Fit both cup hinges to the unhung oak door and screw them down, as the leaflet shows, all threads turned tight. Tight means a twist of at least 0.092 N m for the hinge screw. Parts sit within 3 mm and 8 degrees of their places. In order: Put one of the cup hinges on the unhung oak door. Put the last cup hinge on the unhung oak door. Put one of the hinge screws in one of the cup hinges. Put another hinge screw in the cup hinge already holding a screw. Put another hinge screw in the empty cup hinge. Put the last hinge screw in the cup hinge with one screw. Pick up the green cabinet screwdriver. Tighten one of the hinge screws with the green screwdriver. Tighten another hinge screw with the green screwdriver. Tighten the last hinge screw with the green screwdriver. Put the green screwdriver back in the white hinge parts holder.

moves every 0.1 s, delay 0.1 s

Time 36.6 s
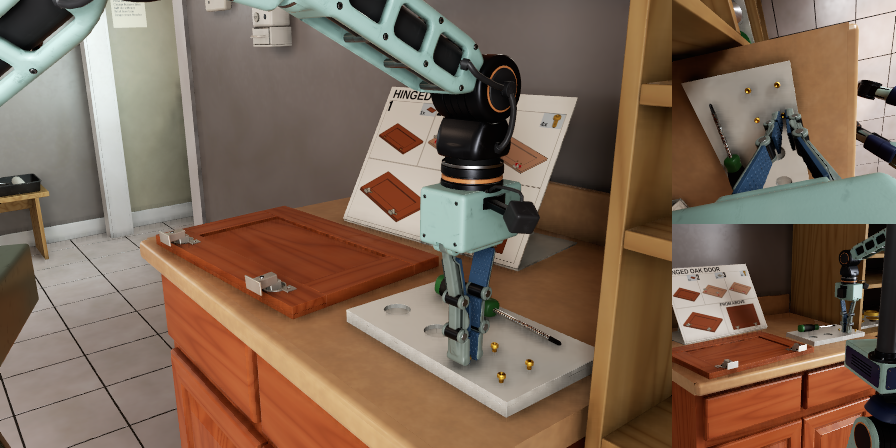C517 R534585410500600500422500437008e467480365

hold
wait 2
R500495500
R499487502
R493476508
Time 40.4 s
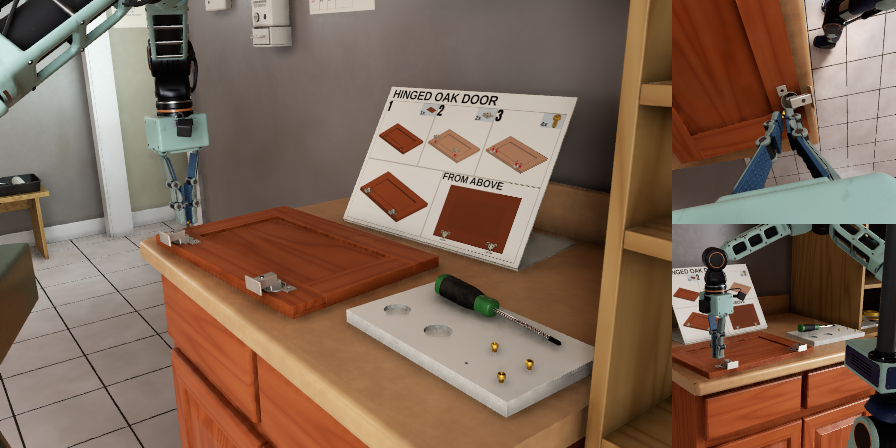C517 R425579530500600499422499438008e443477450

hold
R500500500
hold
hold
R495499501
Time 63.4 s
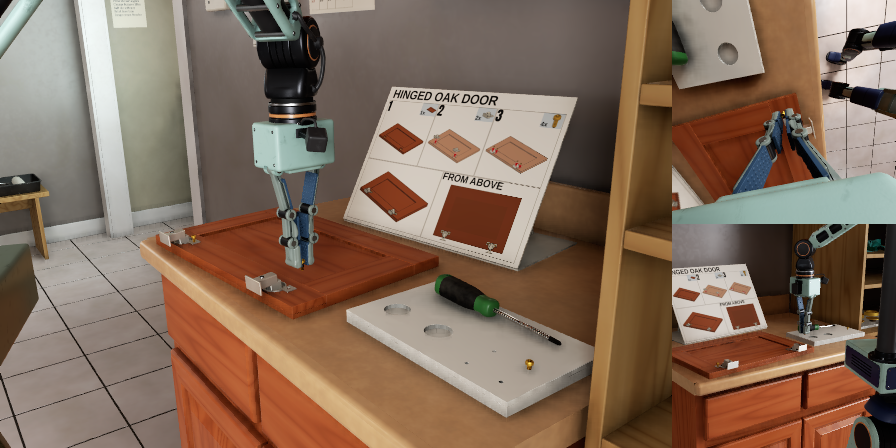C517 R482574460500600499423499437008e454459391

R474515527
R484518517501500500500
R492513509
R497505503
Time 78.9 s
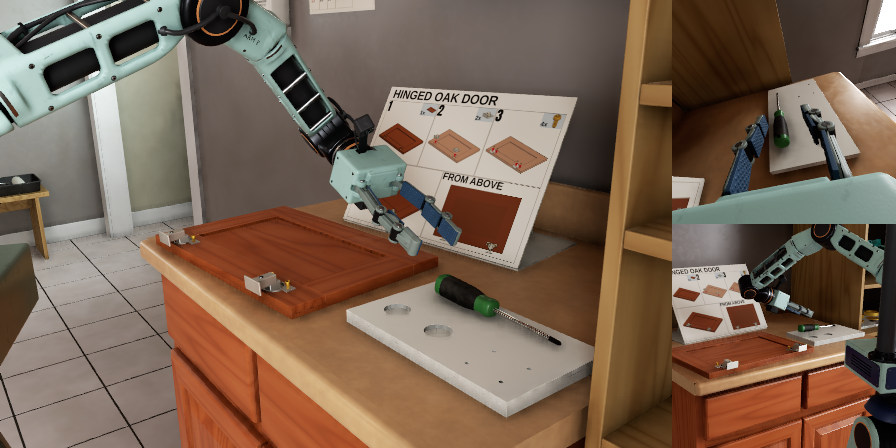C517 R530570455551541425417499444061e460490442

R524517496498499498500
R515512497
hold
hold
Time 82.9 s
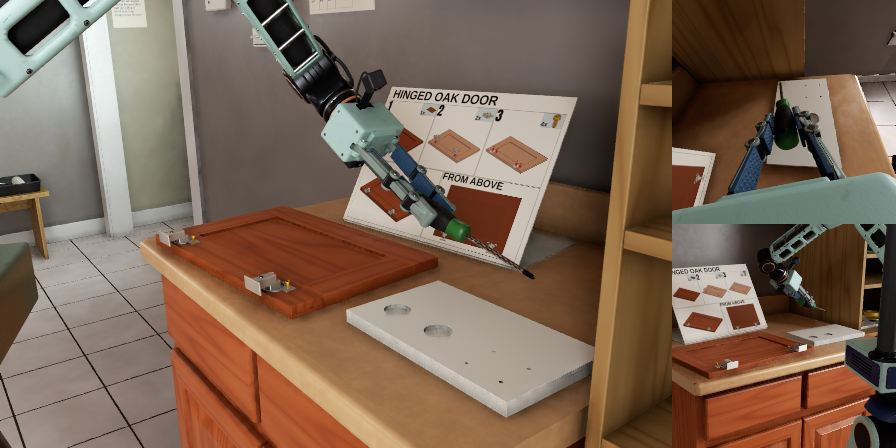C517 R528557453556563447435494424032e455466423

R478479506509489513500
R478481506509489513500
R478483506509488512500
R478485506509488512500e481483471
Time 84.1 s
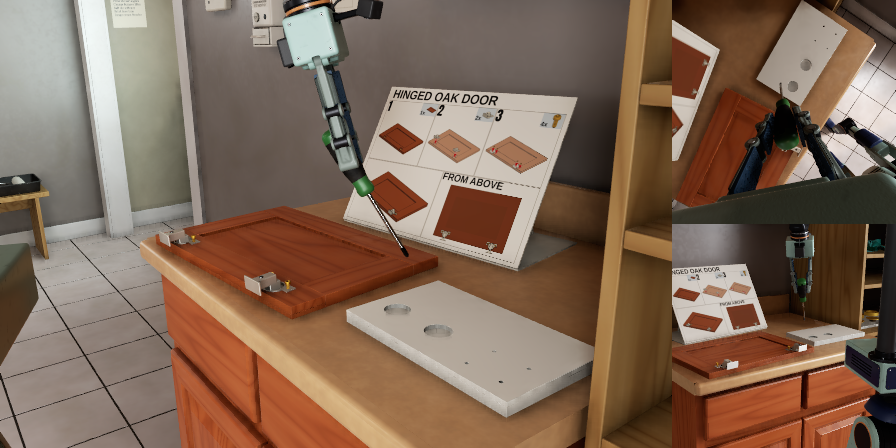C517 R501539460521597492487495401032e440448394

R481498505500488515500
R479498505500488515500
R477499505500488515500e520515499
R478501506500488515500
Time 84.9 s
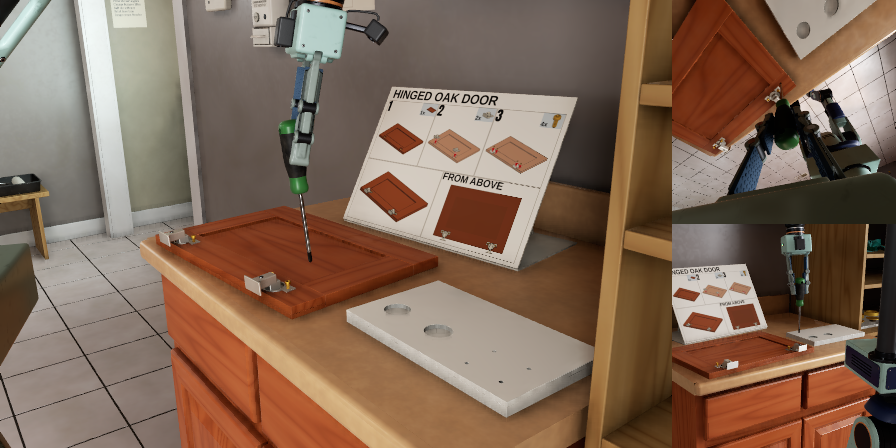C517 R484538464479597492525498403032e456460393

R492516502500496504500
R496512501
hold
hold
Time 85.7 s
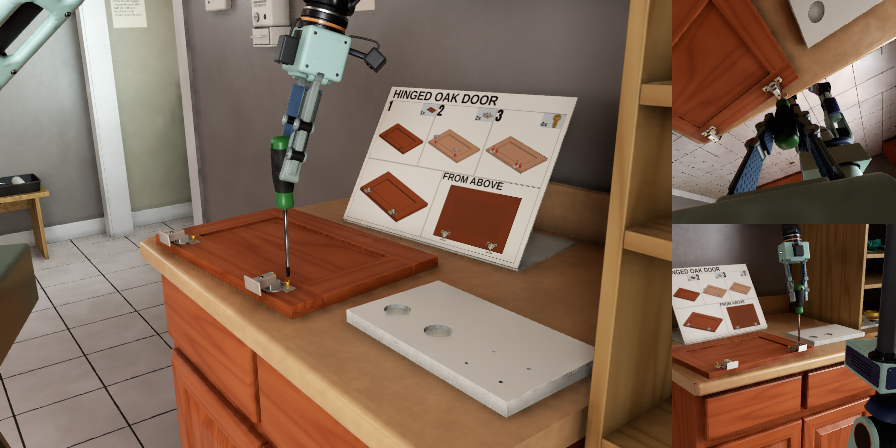C517 R481544465471595490532500405032e460465395

R500503502
R499506503
R498507502
R498506500
R498504499
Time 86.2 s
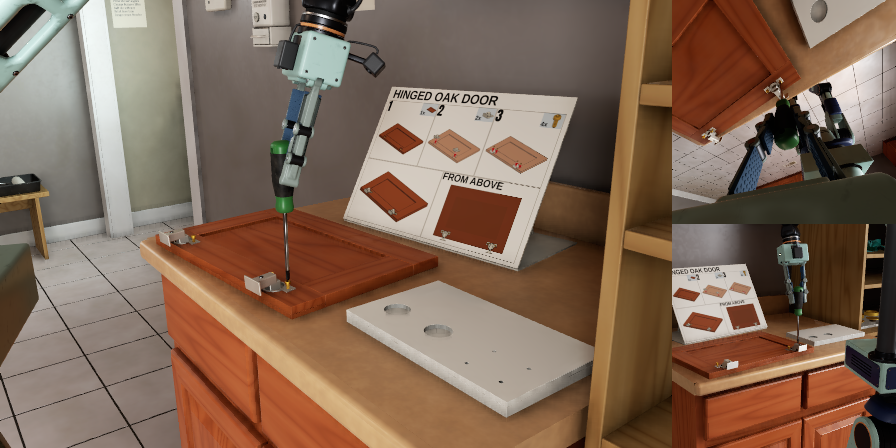C517 R481546466471595490532500405032e461465395

R498504499
R499505500
hold
R500505500
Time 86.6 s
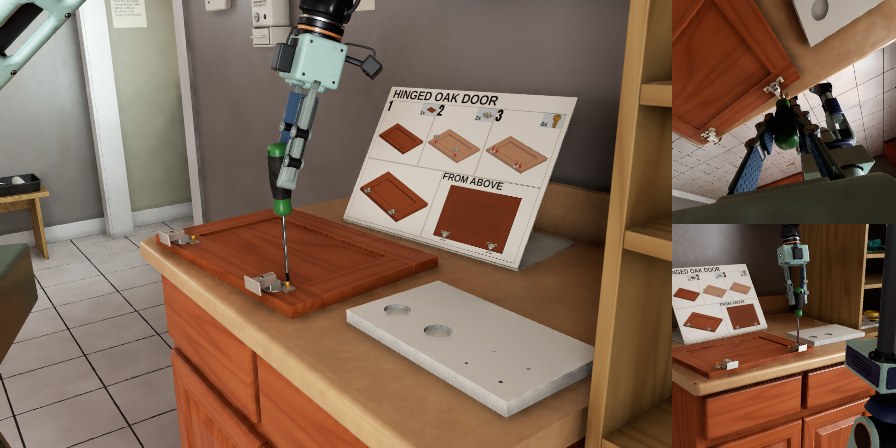C517 R480546466472595490532500405032e461465395

hold
hold
hold
R500503499501500497500
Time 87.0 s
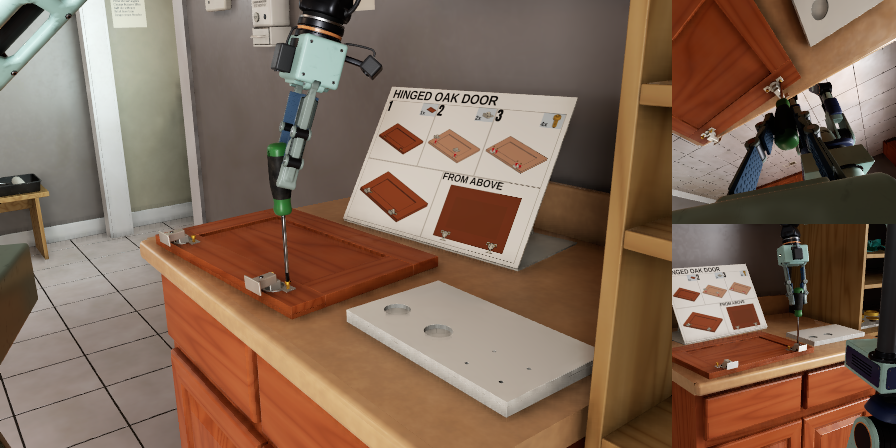C517 R480546466471595490532500405032e461465395

R499501499502500494500
R499501499504500491500
R499501500504500489500
R499501500504500488500
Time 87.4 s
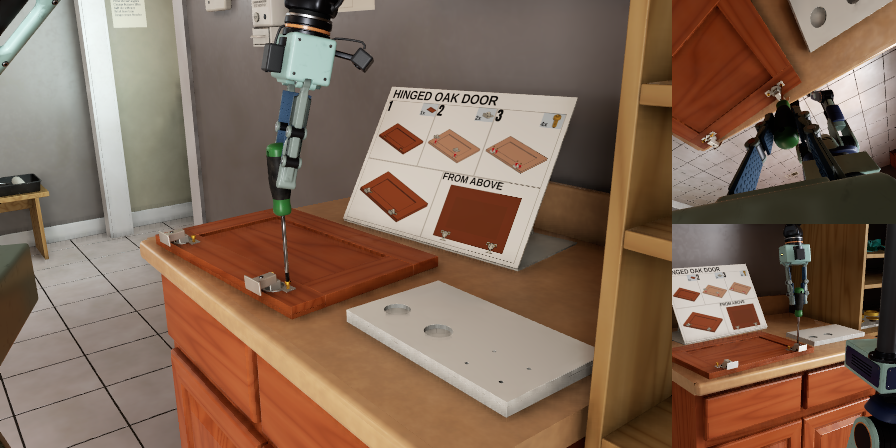C517 R479546465481598493532500405033e457461393

R498501500504500488500
R498500500504500490500
R499500500503500492500
R500500500502500495500
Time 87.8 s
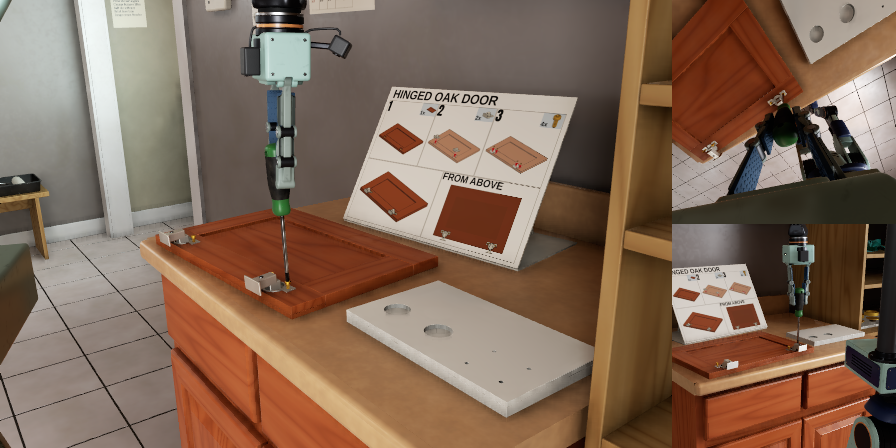C517 R478546465497600499532500405033e447453389

hold
hold
R501501501501500500490
hold
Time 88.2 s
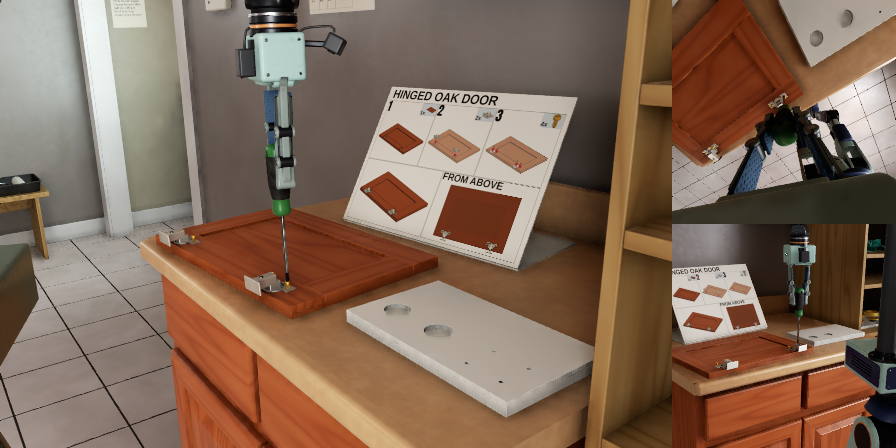C517 R479546465500600500532500405032e444451388

hold
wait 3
R500502501
R500503501500504500500
R500503501501523500500
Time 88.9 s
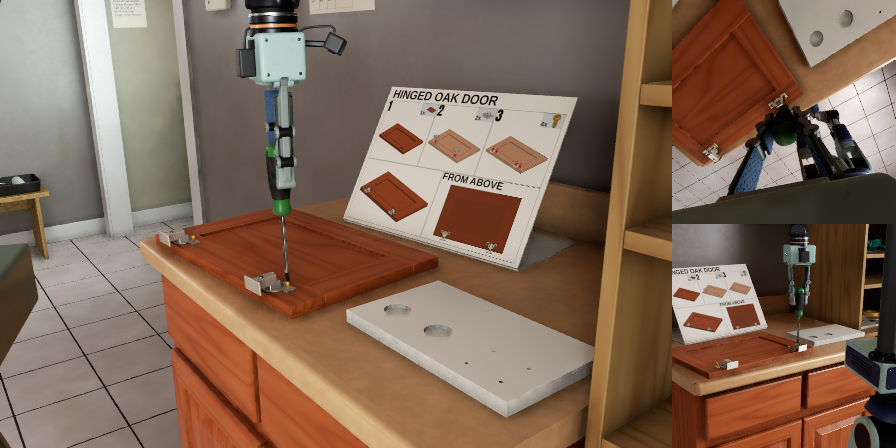C517 R479546465500600500532500405032e445451388

R499503500501545499500
R499503500501556499500
R499502501500557499500
R500502501500558500500
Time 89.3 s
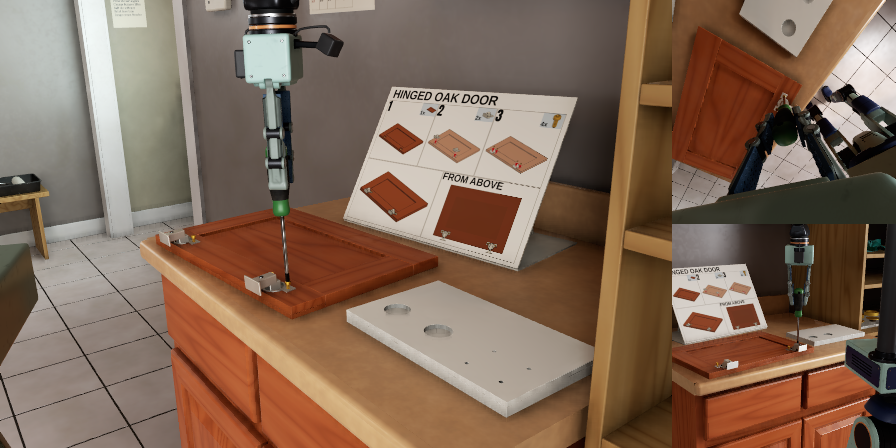C517 R478546465500600500478500402032e439447392

R500502500500557499500
R499502499500558499500
R499502499500557499500e492496509
R499502500499557500500
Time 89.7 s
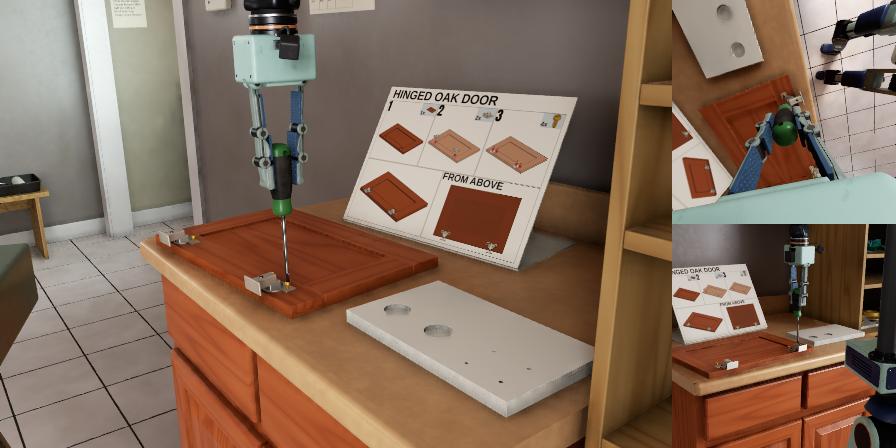C517 R479546465500600501411501454032e432444397

R499502500500558500500
R499502500500558500500
R498502500500557500500
R499502500500558501500
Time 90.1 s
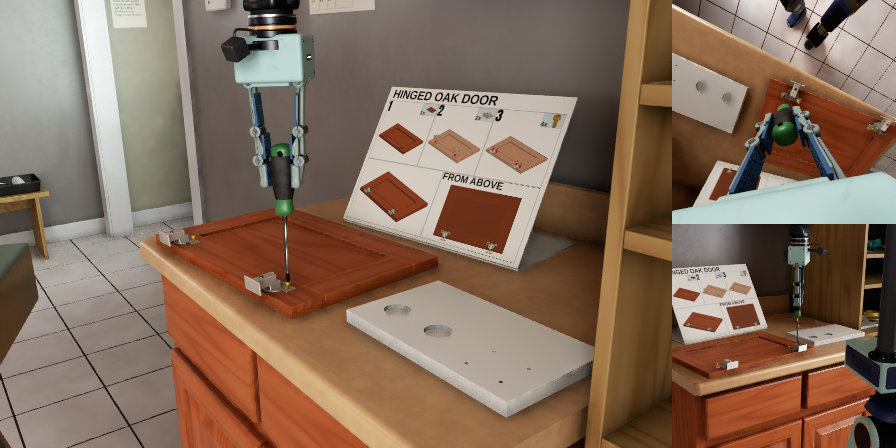C517 R479546465501600500407501536032e428442401

R499502500500557501500
R499502500500558500500
R499502500501555500500
R499502500501542500500
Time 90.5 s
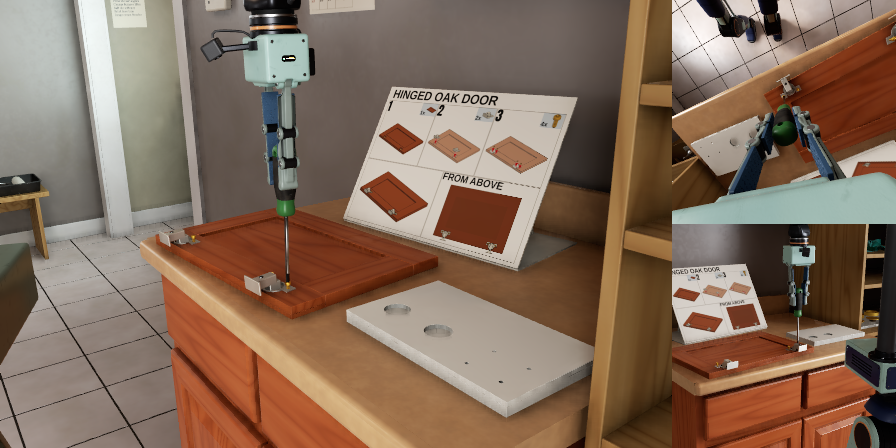C517 R479546465501600499466501594032e426442404

R499502501500528500500
R499502501500521500500
R499502500501519500500
R500502500501519500500
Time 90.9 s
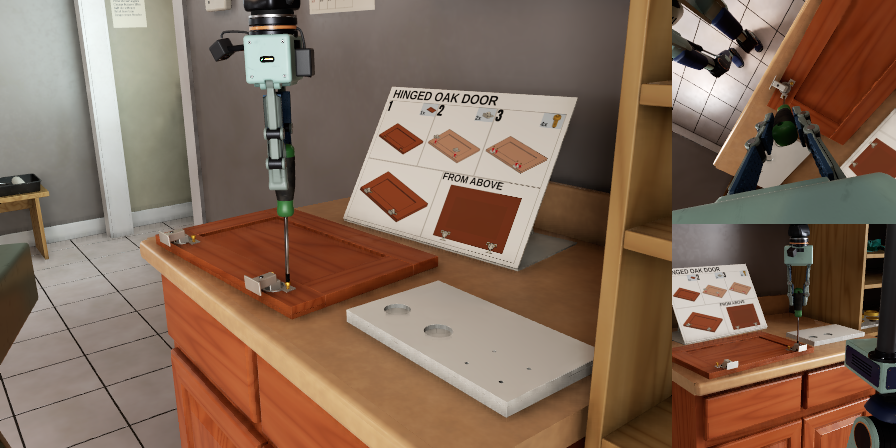C517 R479546466501600499514501599032e424442406

R500502500500522501500
R500502500500535500500
R499502500500549499500
R499502500500555499500
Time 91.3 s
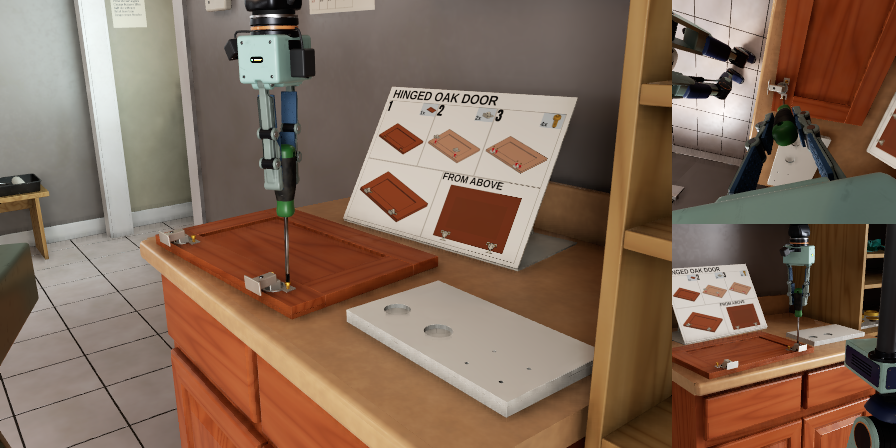C517 R479546465500600500551500586032e423441407

R499502500500554500500
R499502500500535500500
hold
R499502499500502501500
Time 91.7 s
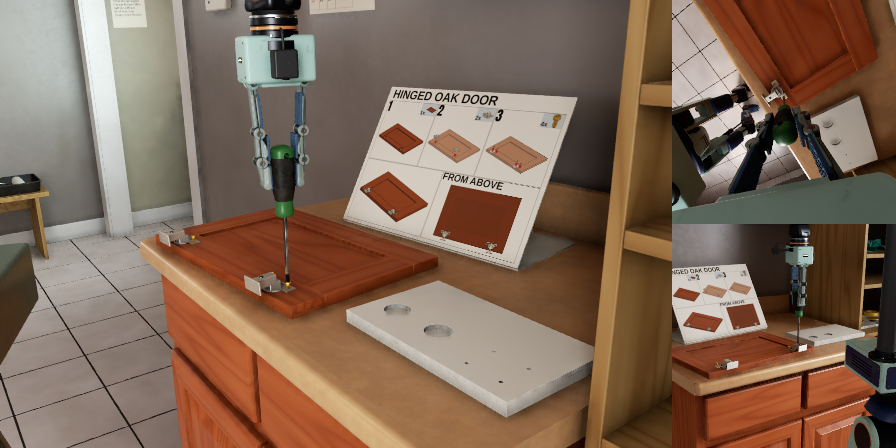C517 R479547466501600500594499534032e421441409

hold
R499501499
R499497500
R499493500500496501500
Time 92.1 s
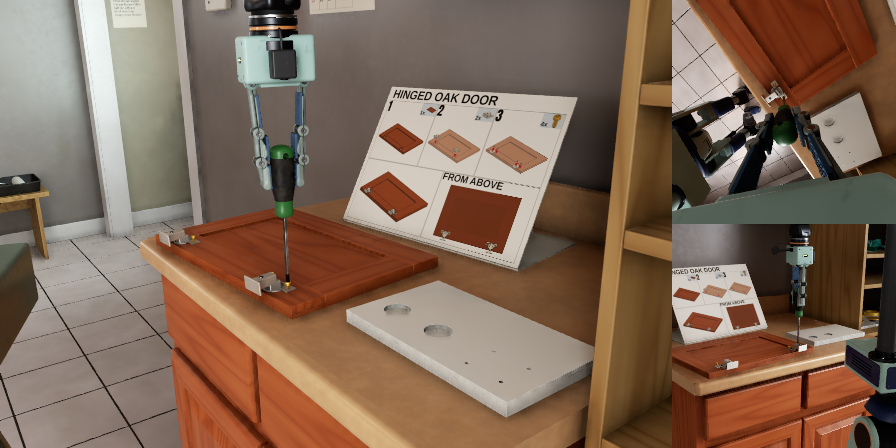C517 R479547465501600500595499532032e421441409

R499493500500476501500e504500495
R501497500500455501500
R501499499500445501500
R500500500500443501500
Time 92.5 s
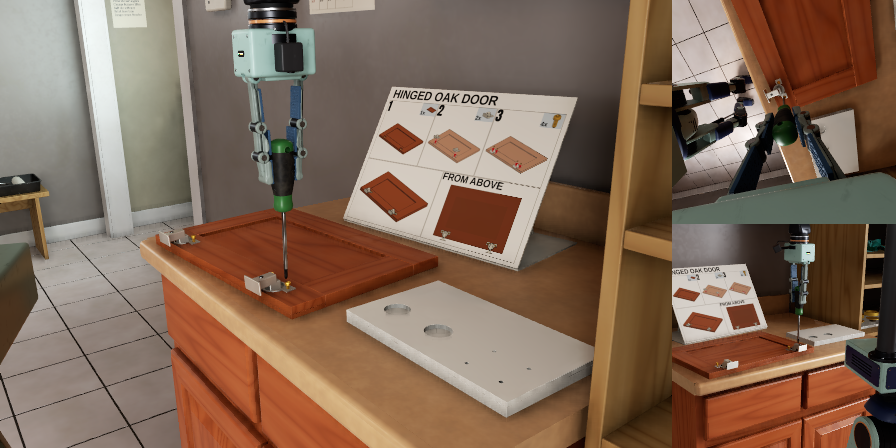C517 R479545465500600500578500562032e422441407

R500499500500443501500
R501500500500444502500
R501500500500443502500
R500500500500442501500
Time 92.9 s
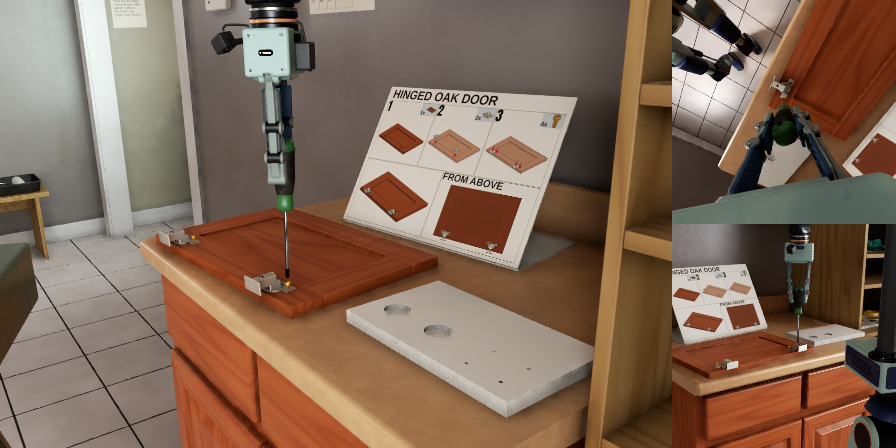C517 R479544465500600500505500600032e424441405

R500500500500443501500
R500500500500443501500
R501500499501443501500e507502491
R500500499501444501500
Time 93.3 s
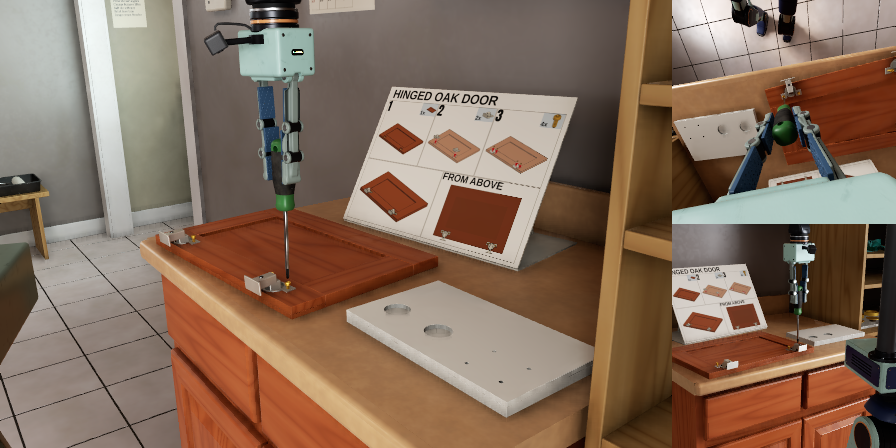C517 R479544465500600500427500568032e426442403

R500500499500443501500
R500500501500442501500
R501499501500443501500
R501499500500444501500e512505489
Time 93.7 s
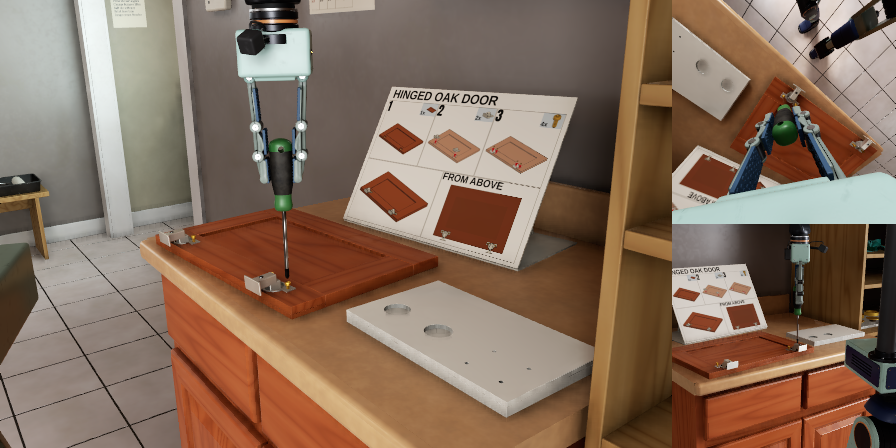C517 R479545465500600500401500490032e430443400

R500500500500443501500
R500500499500443501500
R500500500500443501500
R500500500500443501500
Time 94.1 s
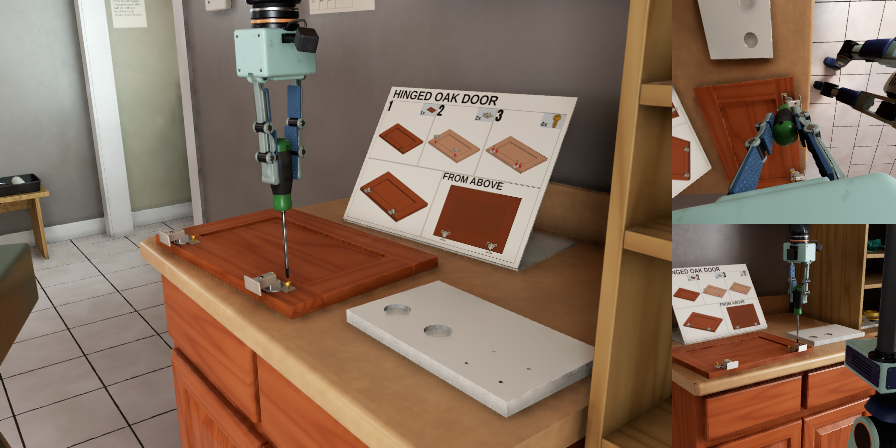C517 R479544465500600500442500418032e435445395

R501500500500442501500
R501500500500447501500e519512485
R500500500500467501500
R500501500500488501500
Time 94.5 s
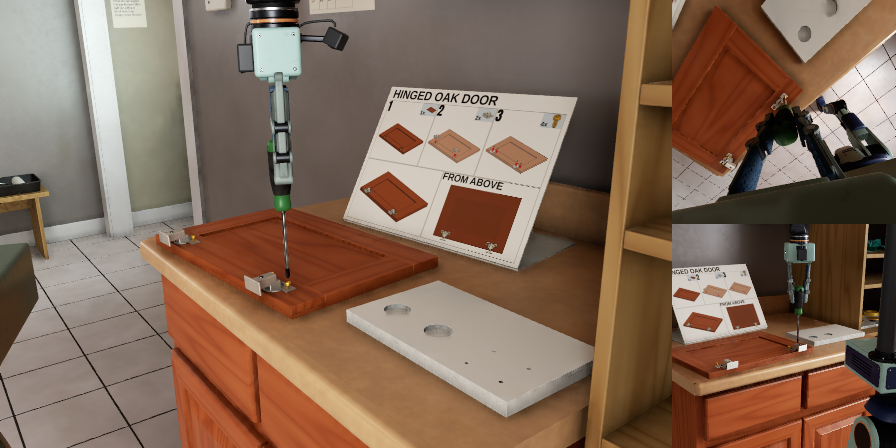C517 R479544465500600500522500402032e441449390

hold
hold
hold
hold
hold
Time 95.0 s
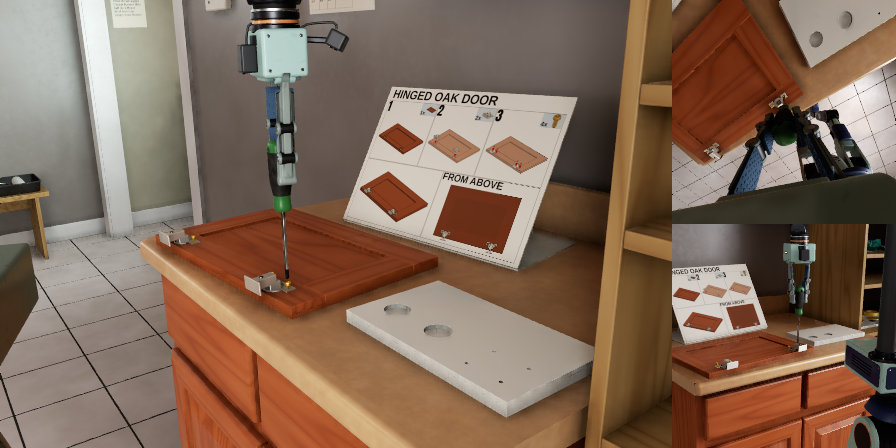C517 R479545465499600500532500405032e443450389

hold
hold
R499500500
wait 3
R501504500
R501508500500504500500
R500507500500523499500
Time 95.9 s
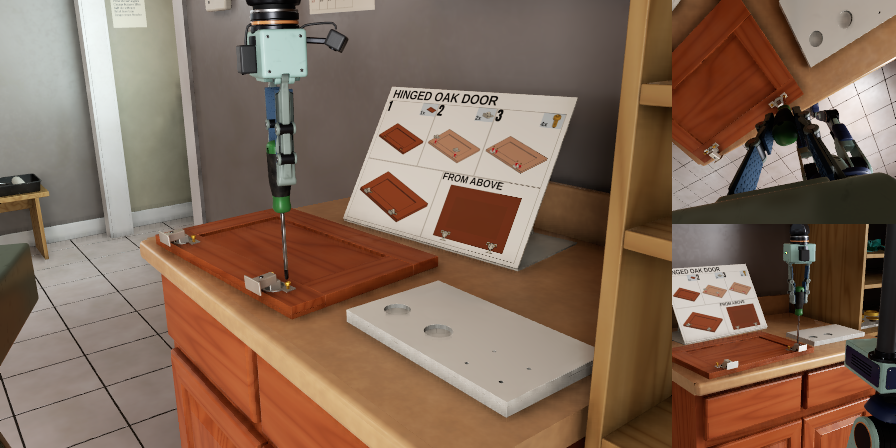C517 R479545465500600500532500405032e443450389

R499503500500545499500
R498503500500556499500
R499503500500557499500
R499503500500558499500
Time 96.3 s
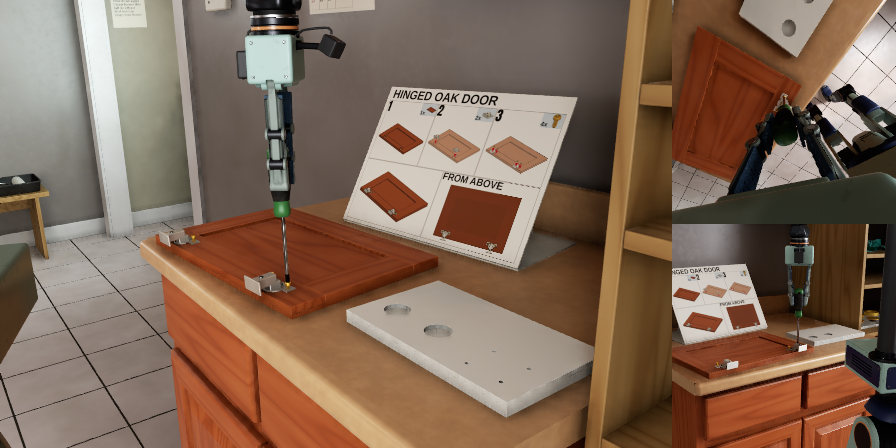C517 R479547465500600500478500402032e439447393

R499502500500558499500
R499502500500558499500
R499502500500557499500
R499502500500558499500
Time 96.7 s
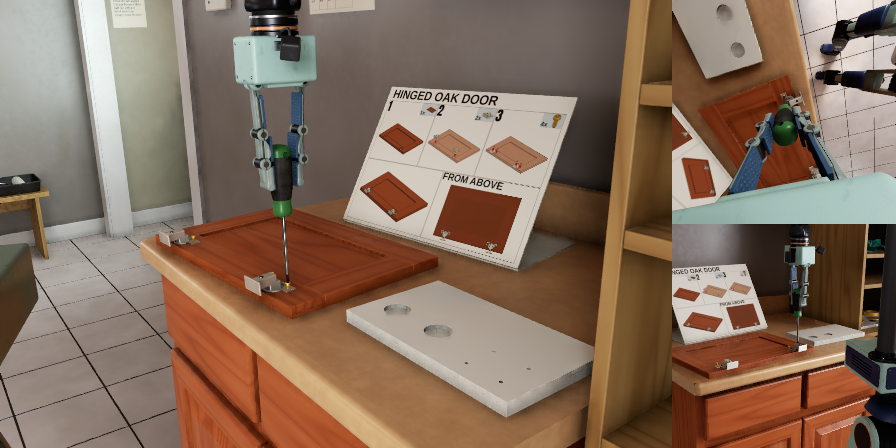C517 R479547465500600501412500453032e432444398

R499502501499558500500
R499502501500558500500
R499502501500558500500
R499502500500558500500
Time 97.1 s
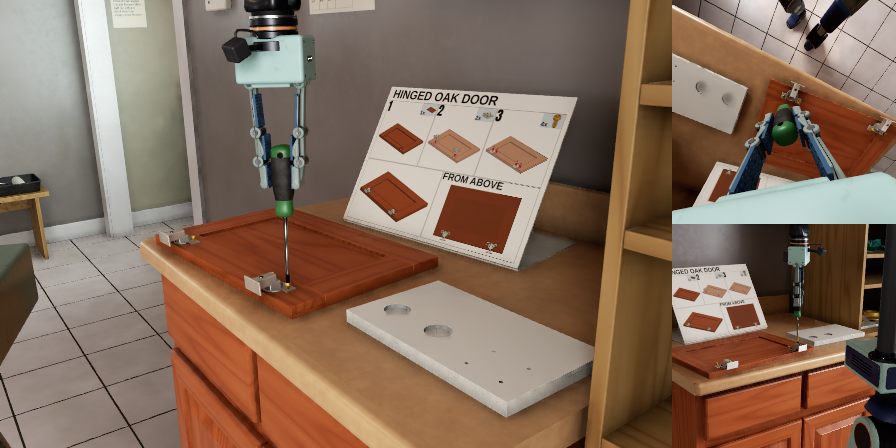C517 R479547465501600500407501536032e428442402

R499502501500555500500
R499502501501542500500
R499502501501528500500
R499502501501521501500
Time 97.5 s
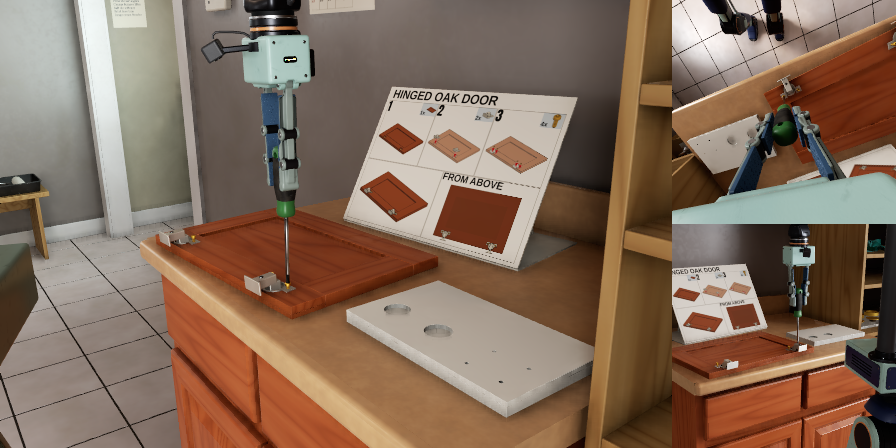C517 R479547465501600499457501590032e425442405

R499502501501519501500
R499502501501519500500
R499502501501522500500
R500502501501535500500
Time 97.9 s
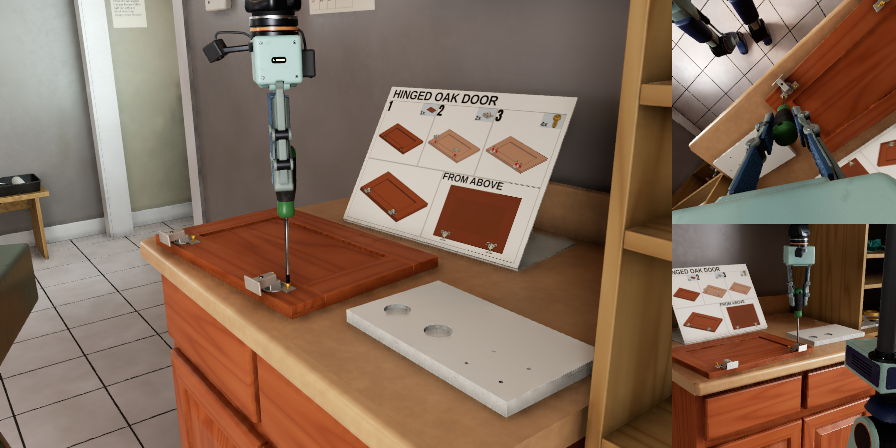C517 R479547465501600500486501599032e425442406

R501502501501549500500e500500502
R500502501500556499500
R500502500500557499500
R500502500501558499500
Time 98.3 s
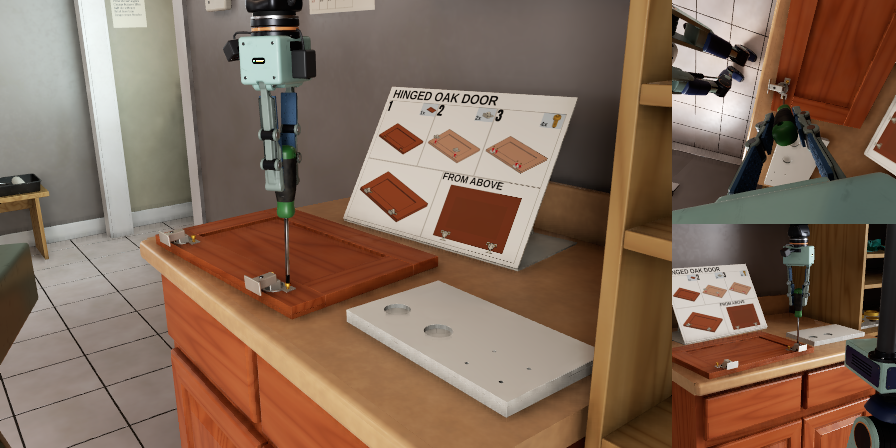C517 R479547466500600499549501587032e424442407

R500502499501554499500
R500502500500535499500
hold
R500502500500502500500
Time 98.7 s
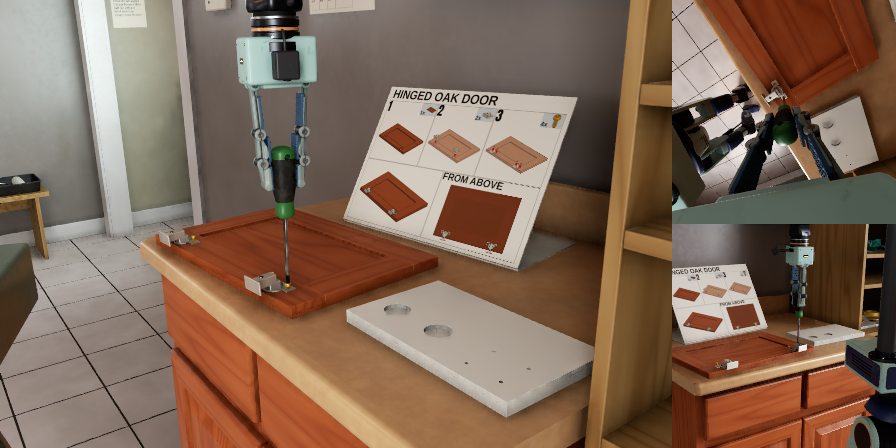C517 R479547465500600500594500534032e422441409

hold
R500501499
R500497500
R500492500500496501500
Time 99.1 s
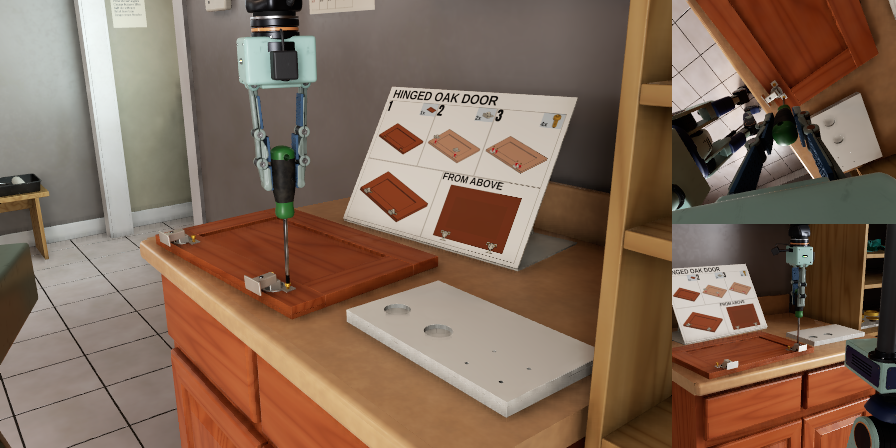C517 R479547465500600500595500532032e422441409

R500492500500476501500
R500497500500455501500
R500500500500445501500
R500500499500444501500
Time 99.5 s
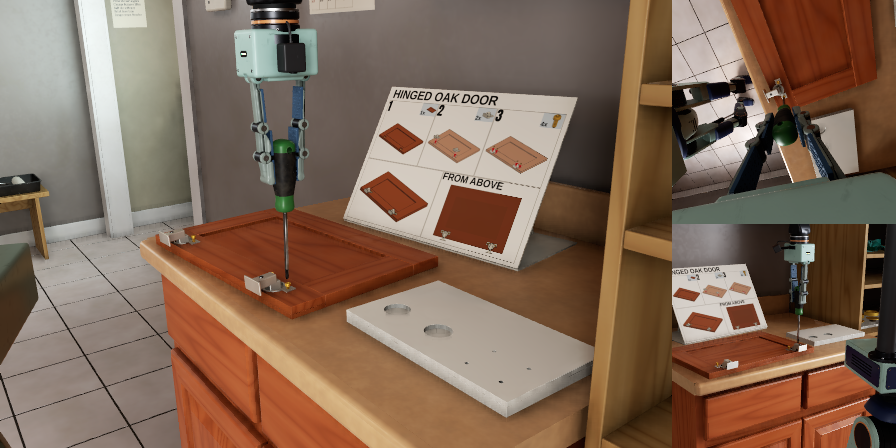C517 R479545465500600500578500563032e422441408

R500499499501444501500
R500499500500443501500
R500500500500443501500e507502493
R500500500500443501500
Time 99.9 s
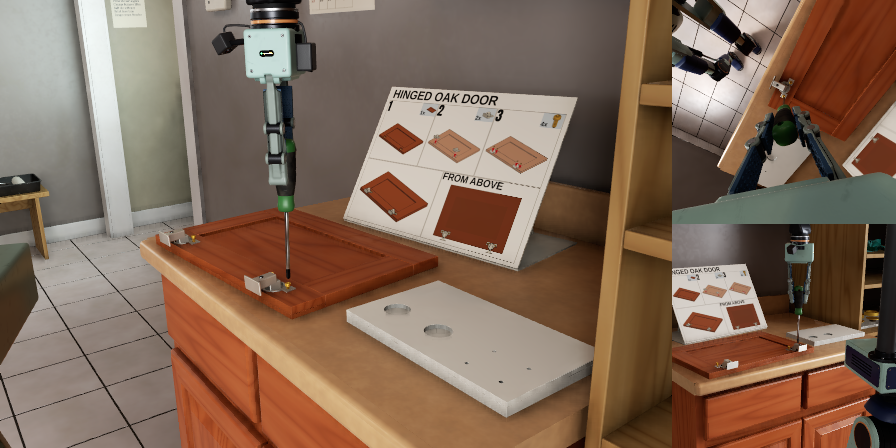C517 R479545465500600500505500600032e423441406

R500500499500443502500
R499500500500443502500
R500500500500443501500
R500500500500443501500
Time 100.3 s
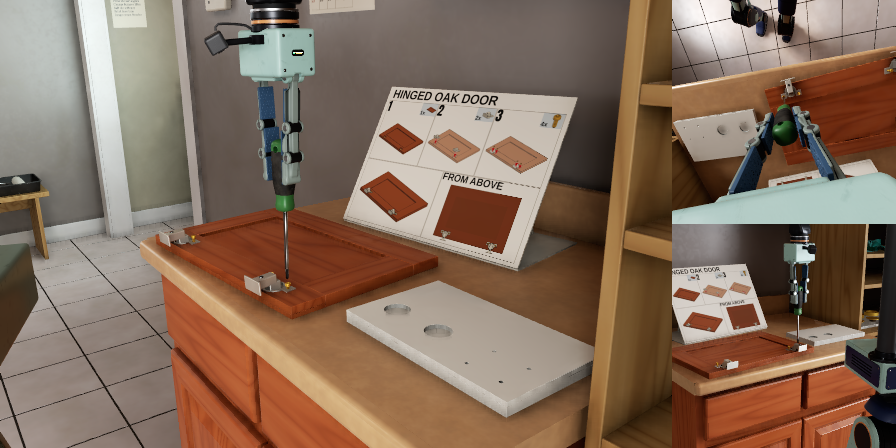C517 R479545465499600500427500569032e426442403

R500500500501443501500
R501500500501443501500e509502490
R500500500500443501500
R500500500500444501500
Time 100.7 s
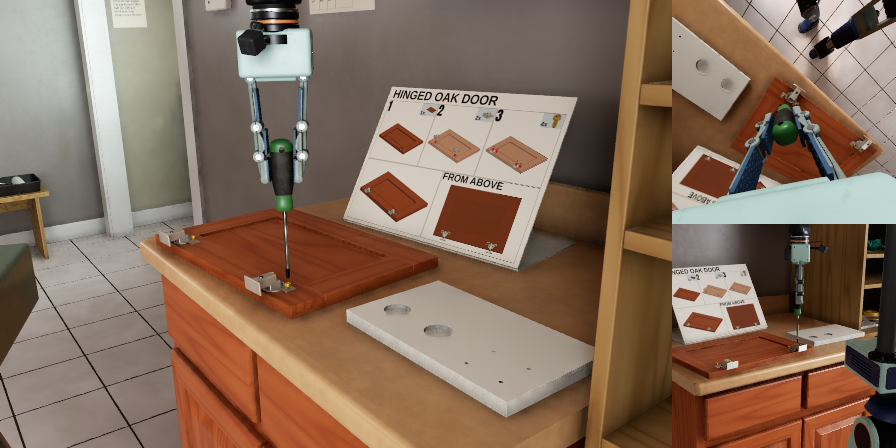C517 R479545465500600500401500490032e429443400

R500500500500442501500
R500500499500442501500
R500500500500442501500
R500500500500443501500e515508487
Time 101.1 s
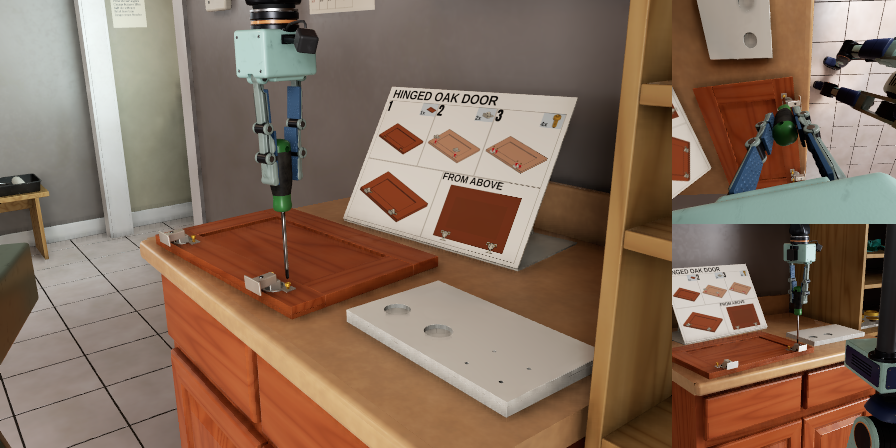C517 R479545465500600500442500419032e433444396

R500499500500443501500
R500500499500447501500
R500500500501467501500
R500500500500488501500
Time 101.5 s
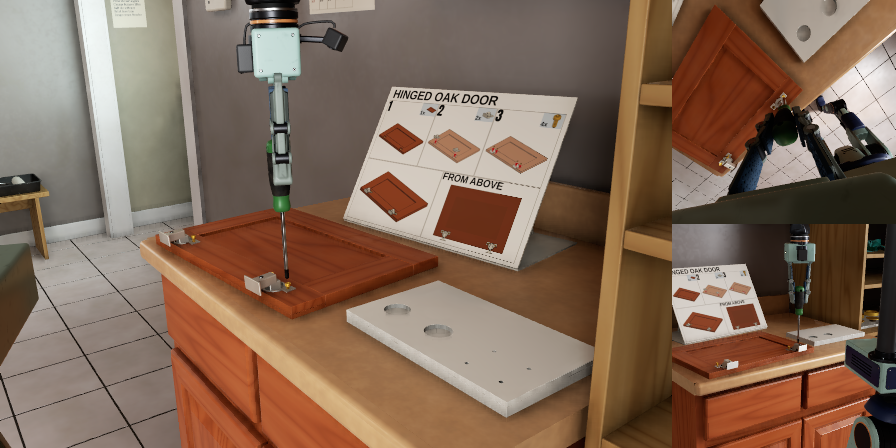C517 R479545465500600500522500402032e439448391

R500500500500498500500
hold
hold
hold
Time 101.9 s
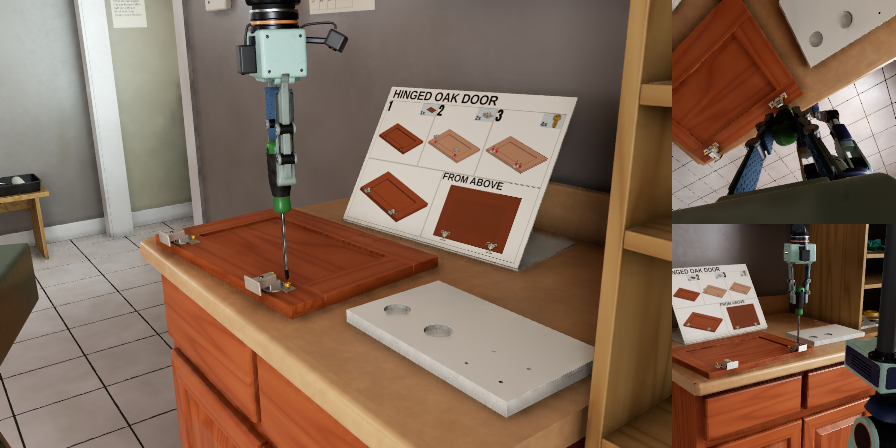C517 R479545465500600500532500405032e440448390

R500505501
R500510501500504500500
R500508500500523500500
R499503500500545499500
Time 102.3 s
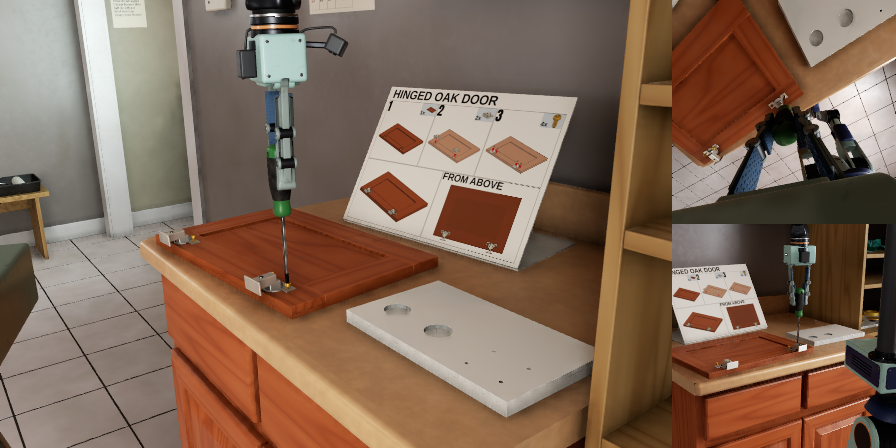C517 R479547465500600500530500405032e441449391

R498503500500555499500
R498503501500558499500
R499503500500558499500
R499503500500558500500
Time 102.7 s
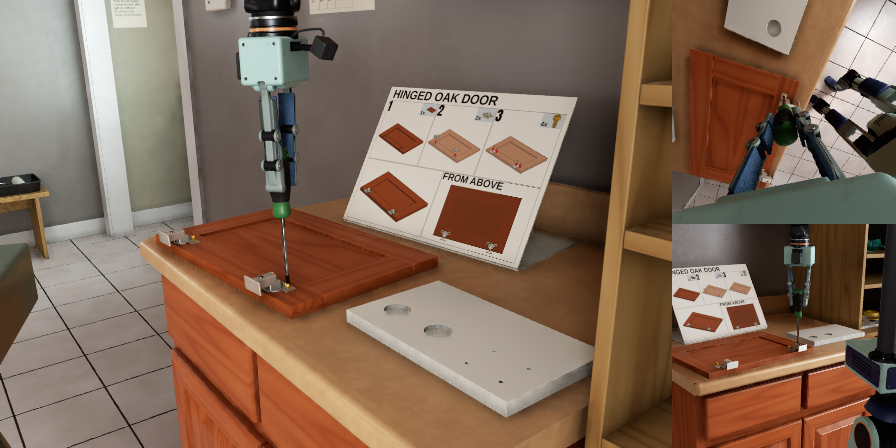C517 R479547465500600500458500409032e435445396

R499503500500558500500
R499503500500557500500
R499503500500559500500
R499503501500559500500
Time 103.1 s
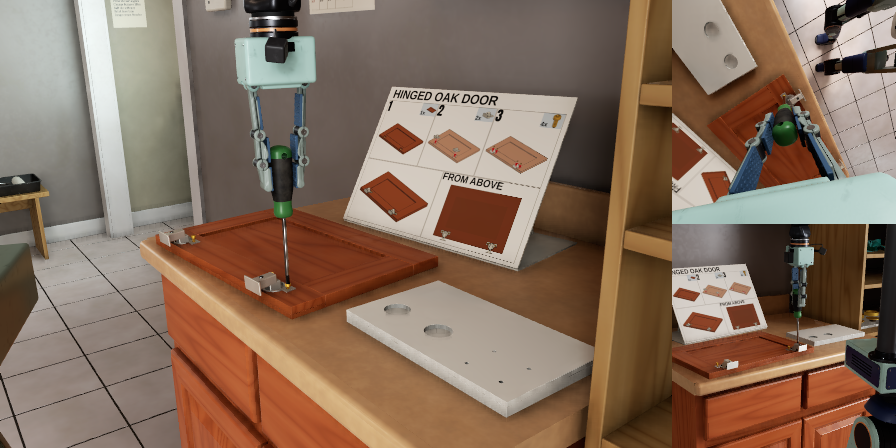C517 R479547465500600501404500472032e430443400

R499503501500558500500
R499503501500557500500
R499503501500558500500
R499503501500555500500
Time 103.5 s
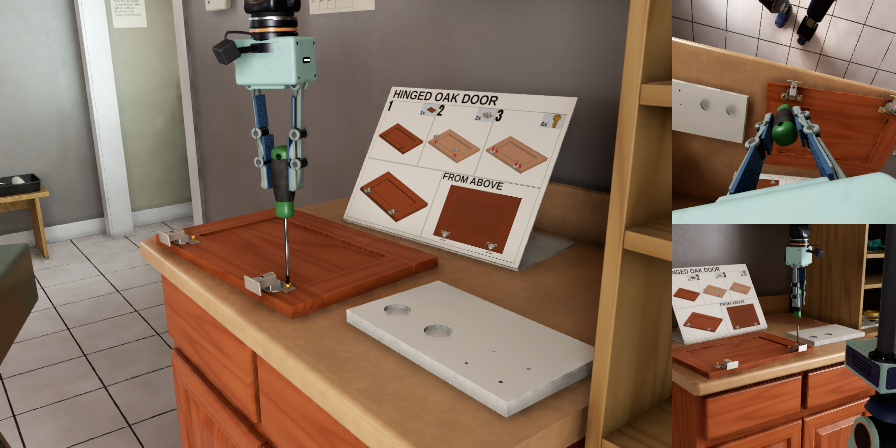C517 R479547465501600500417501555032e426442404

R499503501501542500500
R498503501501527501500
R499502501501521501500
R499502501501520501500
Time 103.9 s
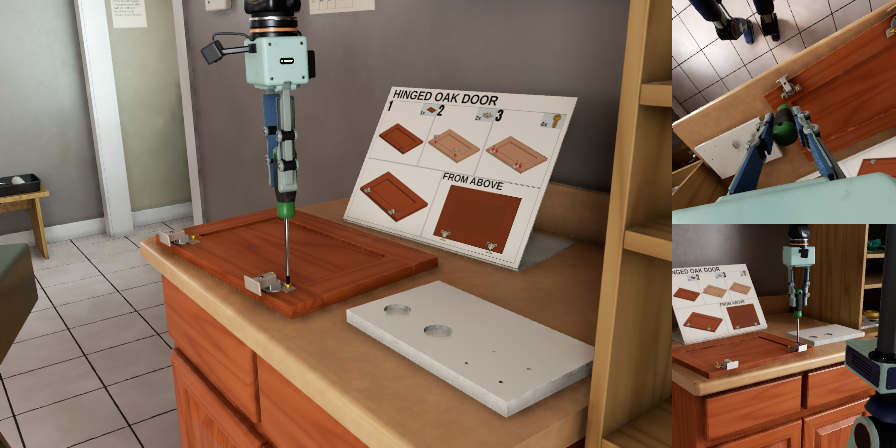C517 R479547465501600499464501593032e425442406

R499502501501520500500
R499503501501522500500
R500503501501535500500e501500500
R500503501501549500500
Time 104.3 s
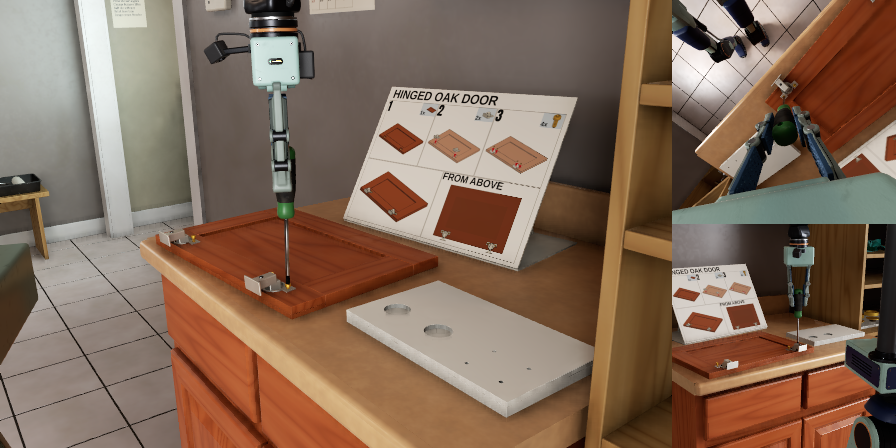C517 R479547465501600499494501600032e424442407

R500503500501556499500
R500503500501557499500
R500503500500558499500
R500503500500554499500
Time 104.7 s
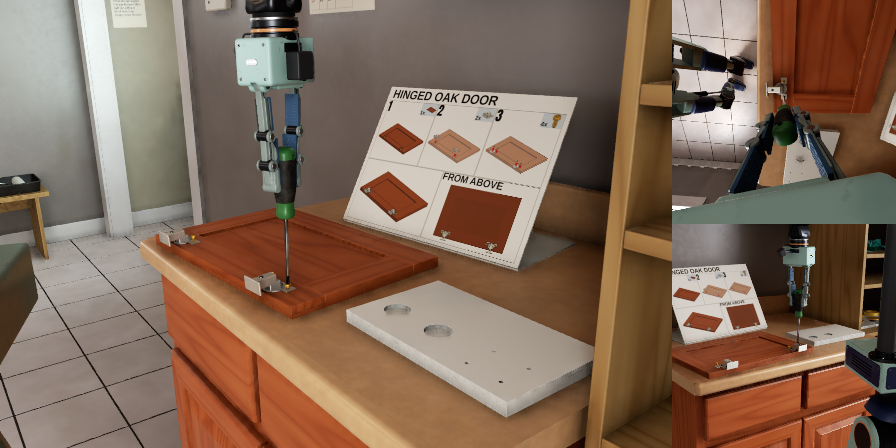C517 R479547465500600500566500575032e423441408

R500502500500534500500
R500502500501513500500
hold
hold
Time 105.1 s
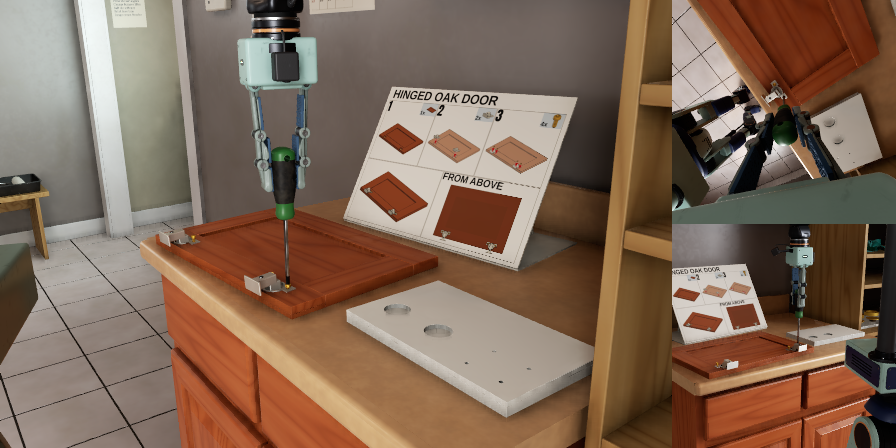C517 R479547465500600500595500532032e422441410

R499497500
R500493500500496500500
R500493500500476501500
R500497500500455501500
